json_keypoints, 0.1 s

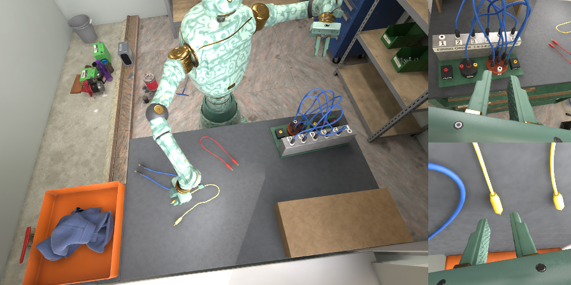R 519 -633 43, -10 -53 -85, 99 -16 -1, 28. L 471 241 337, 54 -60 -60, -74 -67 0, 22. Base. Camera 841 -555 1028, -40 22 -89, 60 80 -7
{"right": {"points": [530.5, -570.0, 144.1, 495.3, -629.1, 42.9, 543.0, -637.0, 42.5]}, "left": {"points": [406.8, 312.0, 409.0, 455.4, 226.4, 337.2, 486.9, 254.8, 337.2]}, "base": [0.0, 0.0, 0.000]}

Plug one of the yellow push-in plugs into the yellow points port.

{"right": {"points": [531.1, -567.8, 139.8, 495.8, -626.9, 38.6, 543.6, -634.8, 38.2]}, "left": {"points": [406.8, 312.0, 409.0, 455.5, 226.4, 337.2, 487.0, 254.8, 337.2]}}
